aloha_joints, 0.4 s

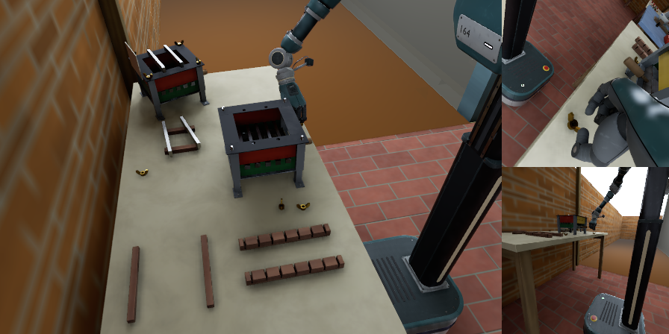R joints 61 64 -114 69 144 -55 -130, 369 -371 833, -1 1 -100, -18 98 1, 11, tips 17 27 105, 18 63 106, 6 44 73, -10 40 65, -21 39 59. Torso joints 862. Base. Camera 686 648 1594, -10 -72 -68, -98 18 -4
[1.067, 1.122, -1.987, 1.202, 2.516, -0.967, -2.262, 0.12, 0.017, 0.027, 0.105, 0.018, 0.063, 0.106, 0.006, 0.044, 0.073, -0.010, 0.040, 0.065, -0.021, 0.039, 0.059, 0.862, 0.000, 0.000, 0.000]

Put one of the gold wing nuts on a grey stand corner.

[1.061, 1.116, -1.987, 1.192, 2.521, -0.966, -2.270, 0.15, 0.017, 0.026, 0.106, 0.017, 0.067, 0.108, 0.006, 0.044, 0.074, -0.010, 0.040, 0.067, -0.021, 0.039, 0.060, 0.861, 0.000, 0.000, 0.000]
